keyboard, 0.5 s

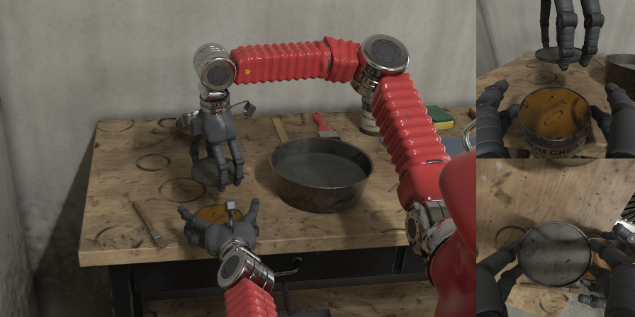R -31 649 1107, 2 100 8, 52 6 -85, 90, tips 19 -55 147, 18 51 147, -18 53 147, -18 -54 147. L -22 702 1017, -21 14 97, 98 0 22, 126, tips 18 76 147, 18 -74 147, -18 -59 145, -18 57 146. Camera 758, 1 49 87, 100 -2 0

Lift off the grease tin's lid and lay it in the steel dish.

R> a3 f3 w87 i7 q25 l3 x15 L> d7 r22 s33 thumb 0 -2 0 middle 0 -12 0 ring 0 15 1
